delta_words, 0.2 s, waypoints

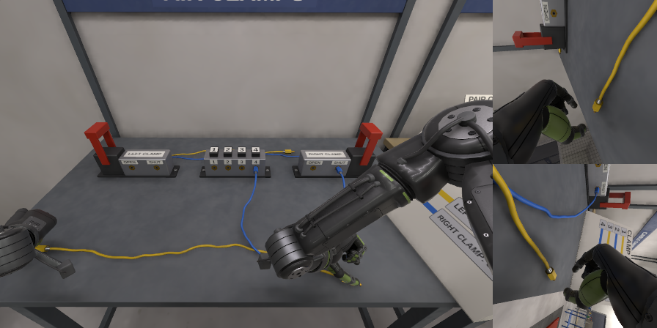R 241 476 236, 70 65 -31, 40 0 92, 20, tips 15 22 124, 15 71 125, 6 44 74, -10 40 66, -22 39 59. L -544 474 308, -77 64 3, -4 0 -100, 20, tips 15 -22 124, 15 -71 125, 7 -43 74, -10 -40 66, -22 -39 59. Base. Head 0 37. Camera 532, 0 61 80, 100 0 0

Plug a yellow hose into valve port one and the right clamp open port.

R left 3 down 12 tipnear 2 tipleft 1 open 1t500500500i500500500m500500500r500500500l500500500 L right 5 down 11 away 3 tipnear 2 close 1t500500500i500500500m500500499r500500500l500500500
